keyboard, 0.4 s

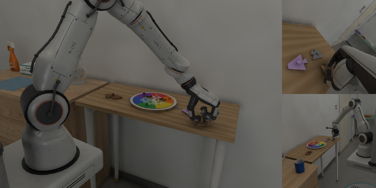R 283 458 884, 1 100 0, 100 -1 -2, 0, tips 25 50 154, 26 79 156, 9 61 100, -14 58 89, -30 56 80. Base. Camera 469, 1 35 94, 100 -2 0

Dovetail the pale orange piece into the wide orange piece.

> a2 r21 w2 middle 0 0 -5 ring 0 1 -5 little -1 1 -2
